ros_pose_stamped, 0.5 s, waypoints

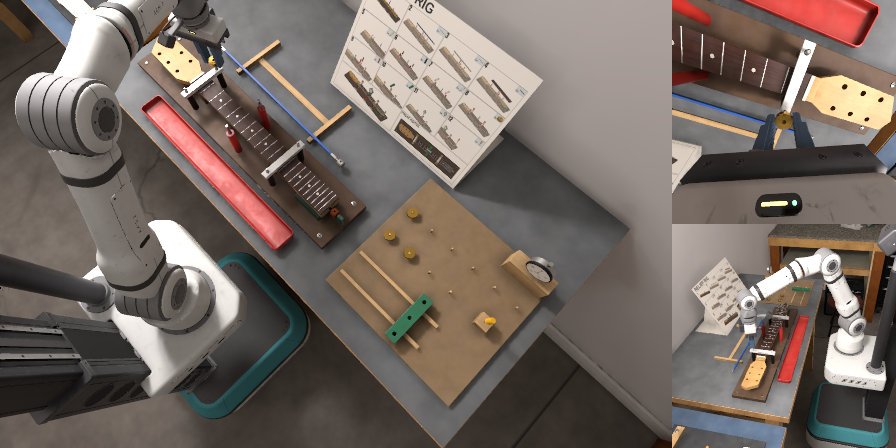R 495 320 109, 0 0 -100, -40 92 0, 24. Camera 251 -363 891, 20 23 -95, 72 -70 -2
pose: {position: {x: 0.4945, y: 0.3205, z: 0.1092}, orientation: {x: 0.202, y: -0.979, z: 0.000, w: 0.002}}
gripper: {position: 0.0243}

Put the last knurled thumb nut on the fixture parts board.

pose: {position: {x: 0.5178, y: 0.1538, z: 0.1426}, orientation: {x: -0.030, y: -1.000, z: 0.001, w: 0.000}}
gripper: {position: 0.0000}
